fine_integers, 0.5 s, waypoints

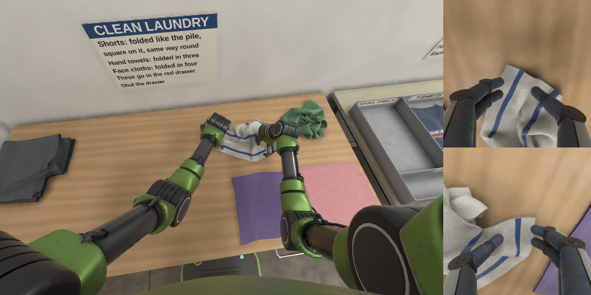R 574 -242 844, 0 0 -100, -88 -48 0, 44, tips 0 -31 146, 12 31 147, -12 30 146. L 632 -46 844, 0 0 -100, 99 -15 0, 45, tips 0 32 146, 12 -30 147, -12 -30 147. Base. Head -5 60. Camera 101 -7 1705, 50 -4 -87, -9 -100 0
57413,-24172,84368,-26985,16081,-56,4445,0,-3122,14560,1152,3059,14657,-1151,3005,14624,63189,-4565,84439,23782,20496,-21,4450,0,3162,14584,1152,-2973,14664,-1151,-3023,14670,0,0,0,-860,10474

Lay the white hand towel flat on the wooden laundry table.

57331,-24099,81859,-27015,16096,86,4466,0,-3146,14564,1151,3051,14664,-1151,3066,14625,63206,-4478,81916,23805,20509,-22,4488,0,3153,14597,1151,-2954,14665,-1152,-3055,14676,-1,1,-1,-842,10466
